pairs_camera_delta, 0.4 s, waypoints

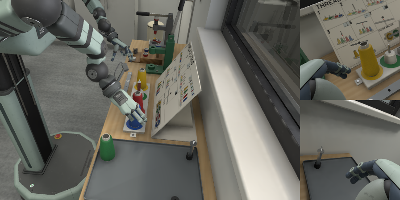R -42 52 735, 35 58 74, 55 51 -66, 60, tips 12 3 105, 20 75 106, 6 76 106, -9 33 55. L -152 -215 1133, -3 99 15, -100 -4 6, 81, tips 13 11 103, 20 -89 104, 5 -89 105, -8 -34 56. Base. Camera 1430, 7 -78 -62

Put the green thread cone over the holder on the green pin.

R: position x=-128 y=+55 z=-33 rotation rx=-2.0 ry=+7.0 rz=+8.6 grip=+1 thumb thumb_x=+0 thumb_y=+0 thumb_z=+0 index index_x=+0 index_y=+0 index_z=+0 middle middle_x=+0 middle_y=+0 middle_z=+0 ring ring_x=+0 ring_y=+0 ring_z=+0 | L: position x=+0 y=+0 z=+1 thumb thumb_x=+0 thumb_y=+0 thumb_z=+0 index index_x=+0 index_y=+0 index_z=+0 middle middle_x=+0 middle_y=+0 middle_z=+0 ring ring_x=+0 ring_y=+0 ring_z=+0 | base forward=+0 left=+0 turn_left=+0.0
